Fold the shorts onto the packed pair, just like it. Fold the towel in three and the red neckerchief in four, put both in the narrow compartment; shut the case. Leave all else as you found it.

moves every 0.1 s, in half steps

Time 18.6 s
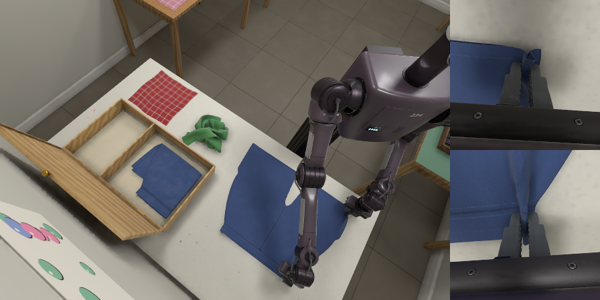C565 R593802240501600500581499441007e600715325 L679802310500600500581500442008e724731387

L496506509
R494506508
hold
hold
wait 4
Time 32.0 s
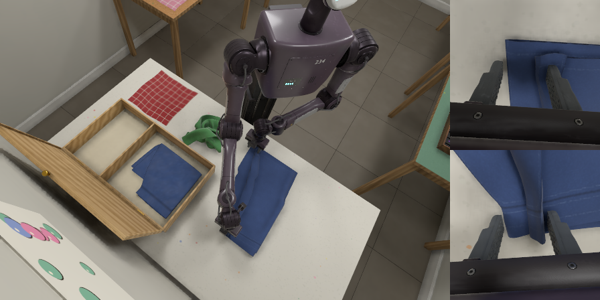C565 R529798287504600498581496441050e527727378 L566800390502600498581497441050e645733429

R478498523503500504500 L479500516503500504500
R473498527503500504500 L475500519
R471498528 L472500522501500503500
R473498527501500503500 L472500522
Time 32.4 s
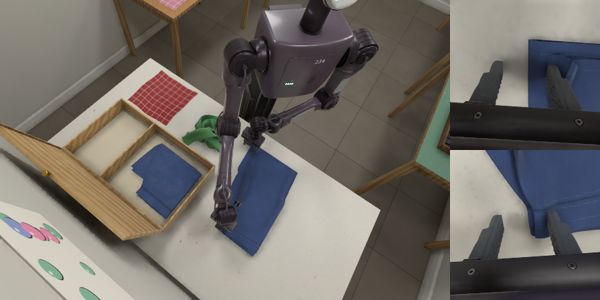C565 R524798292501600499581499441050e525729382 L561800393501600499581499441050e642733429

R474498525 L474498521
R480496519 L481498515
R489498513 L491500509
hold
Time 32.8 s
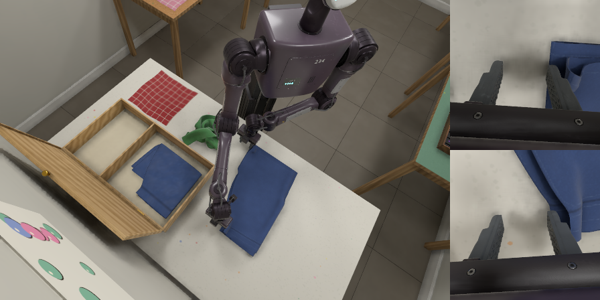C565 R519798296500600500581500441050e524730386 L555800397500600500581500441050e639733428

R501498503
hold
L501498503
hold
hold
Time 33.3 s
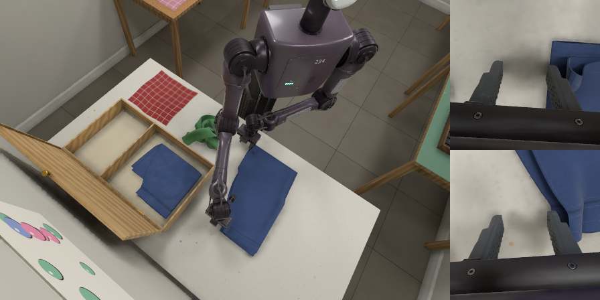C565 R519798296500600500581500441050e524730386 L555800397500600500581500441050e639733428

R502488505500498500500 L504492495
R503476508500494500500 L510482489502504501500
R505466512500490500500 L520474481502508501500
R507462517500484500503 L529468472500510500503
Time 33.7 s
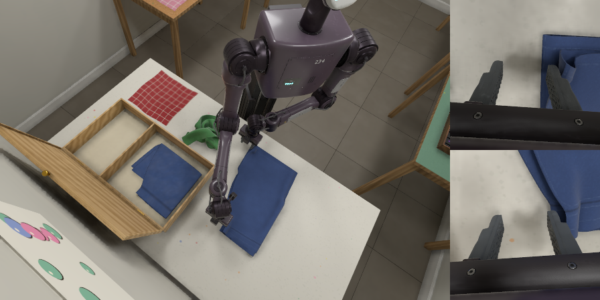C565 R519793297500600500583499445050e525730387 L557797394499600500579501439050e640733430

R514470522502478501500 L539474461500516500500
R519484525502474501504 L544486457500520500504
R523492525500470500500 L547492454500522500500
R524494528500466500500 L550490453500524500500
